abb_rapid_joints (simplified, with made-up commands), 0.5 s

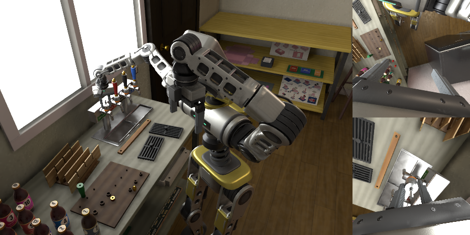R joints 30 106 -60 74 -67 67 -104, 243 -675 231, 1 -1 -100, 95 -31 1, 32. L joints 154 32 -99 89 -34 115 -114, 280 136 643, 0 0 -100, 0 100 0, 110. Torso joints 487. Base. Camera 665 661 1124, -45 -67 -59, -82 57 -1
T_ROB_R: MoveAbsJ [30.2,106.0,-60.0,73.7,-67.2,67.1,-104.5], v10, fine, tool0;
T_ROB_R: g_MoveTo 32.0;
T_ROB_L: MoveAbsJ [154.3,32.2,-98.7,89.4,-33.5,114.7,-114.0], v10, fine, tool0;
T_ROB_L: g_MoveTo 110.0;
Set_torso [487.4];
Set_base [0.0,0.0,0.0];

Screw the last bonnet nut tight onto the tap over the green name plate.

T_ROB_R: MoveAbsJ [25.6,106.8,-57.5,73.7,-65.1,66.0,-41.5], v40, fine, tool0;
T_ROB_R: g_MoveTo 0.0;
T_ROB_L: MoveAbsJ [154.3,32.1,-98.7,89.1,-33.5,114.9,-114.0], v10, fine, tool0;
Set_torso [486.3];
